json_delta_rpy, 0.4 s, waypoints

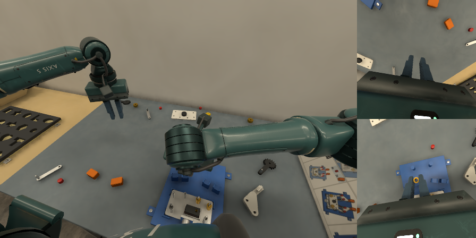R 365 61 116, 50 0 -87, 1 -100 0, 13. L 430 348 169, -1 0 -100, -48 88 0, 18. Base. Head 17 40. Camera 111 25 488, 73 22 -64, 29 -96 0

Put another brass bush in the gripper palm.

{"right": {"position": {"x": -78.6, "y": 30.6, "z": -27.9}, "rotation": {"roll": -0.1, "pitch": 0.2, "yaw": 0.0}, "grip": 0.00}, "left": {"position": {"x": 0.0, "y": 0.0, "z": 0.1}}, "base": {"forward": 0.0, "left": 0.2, "turn_left": 0.0}, "head": {"pan": -0.2, "tilt": 0.0}}
